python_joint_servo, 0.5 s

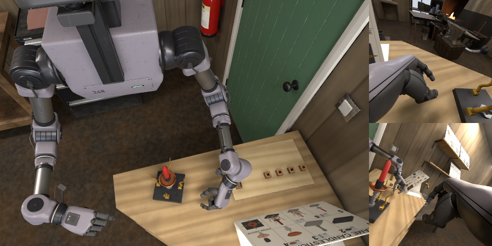R joints -3 20 97 -93 70 110, 407 -126 232, 10 54 -84, 40 75 53, 18, tips 15 24 124, 22 69 125, 5 43 74, -11 40 66, -27 37 59. L joints -14 23 100 65 -58 4, 367 236 63, -18 -70 -69, -98 9 17, 12, tips 15 -28 124, 22 -65 125, 5 -44 74, -11 -40 66, -27 -38 59. Torso joints 644. Base. Camera 591 128 1100, -51 8 -85, 17 99 -1
right.servo_j([-0.054, 0.351, 1.689, -1.623, 1.226, 1.919])
right.gripper.move(0.018)
right.move_thumb(0.015, 0.024, 0.124)
right.move_index(0.022, 0.069, 0.125)
right.move_middle(0.005, 0.043, 0.074)
right.move_ring(-0.011, 0.040, 0.066)
right.move_little(-0.027, 0.037, 0.059)
left.servo_j([-0.243, 0.395, 1.750, 1.134, -1.007, 0.063])
left.gripper.move(0.012)
left.move_thumb(0.015, -0.028, 0.124)
left.move_index(0.022, -0.065, 0.125)
left.move_middle(0.005, -0.044, 0.074)
left.move_ring(-0.011, -0.040, 0.066)
left.move_little(-0.027, -0.038, 0.059)
torso.move(0.644)
base.move(0.000, 0.000, 0.000)

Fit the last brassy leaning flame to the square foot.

finish()
